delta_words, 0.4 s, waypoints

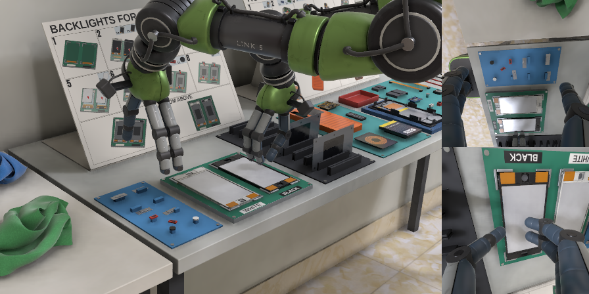R 96 523 1192, -19 97 -17, -67 -25 -70, 27, tips 0 -22 145, 12 22 146, -12 22 146. L -107 433 1005, 0 100 0, -56 1 83, 126, tips 0 75 145, 12 -74 147, -12 -74 147. Base. Camera 1366, 1 39 92, 100 -3 0

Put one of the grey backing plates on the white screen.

R right 11 up 56 away 5 tipaway 3 ccw 17 close 15t500508500i500492500m500493500 L right 0 tipaway 0 B500500500
